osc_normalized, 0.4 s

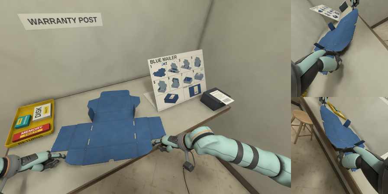R 403 -158 6, 0 7 -100, 76 65 5, 0, tips 28 65 79, 24 92 102, 4 33 54. L 410 295 5, 0 -7 -100, -73 68 -5, 0, tips 27 -66 79, 24 -92 102, 4 -34 54. Base. Head -10 30. Camera 172 -15 518, 75 -15 -64, -18 -98 3

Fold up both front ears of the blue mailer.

[-0.003, 0.100, 0.058, 0.060, 0.008, 0.000, 1.00, 0.000, 0.000, 0.000, 0.000, 0.000, 0.000, 0.000, 0.000, 0.000, 0.003, -0.096, 0.063, -0.074, 0.004, 0.000, 1.00, 0.000, 0.000, 0.000, 0.000, -0.006, -0.006, 0.000, 0.000, 0.000, 0.000, 0.000, 0.000, 0.000, 0.000]
